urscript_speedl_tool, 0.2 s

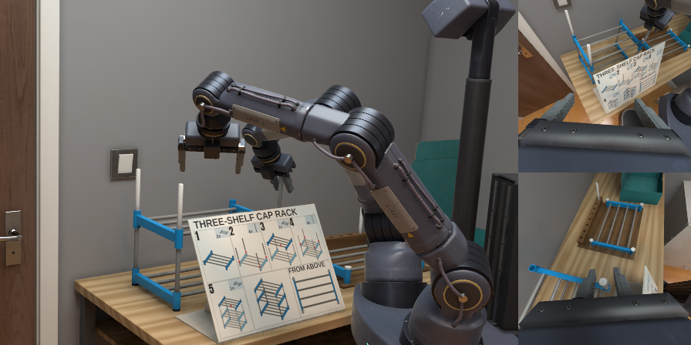R 90 374 1919, 36 76 53, 83 0 -56, 32. L -92 254 1490, -5 76 65, 100 0 8, 110. Base. Camera 677, 1 17 98, 100 -6 0

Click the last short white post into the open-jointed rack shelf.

speedl(in_tool([0.085, -0.002, -0.098, 0.00, 0.00, 0.00]), a=5) # right
rq_move(181) # right
speedl(in_tool([0.000, 0.000, 0.000, 0.00, 0.00, 0.00]), a=5) # left
rq_move(0) # left
set_base([0.000, 0.000, 0.00])
